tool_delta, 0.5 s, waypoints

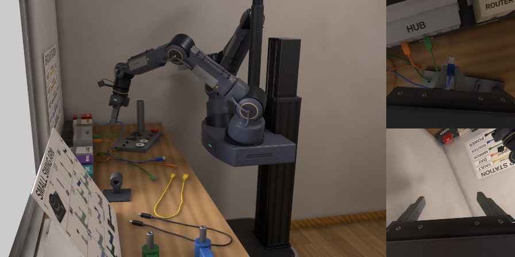R -58 228 2026, -99 14 -8, 2 -34 -94, 110. L -340 434 1694, -25 97 3, 11 0 99, 14. Base. Camera 548, 0 27 96, 100 -1 0

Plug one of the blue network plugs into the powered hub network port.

R500500500500500500500 L531482548510501463494 B500500500
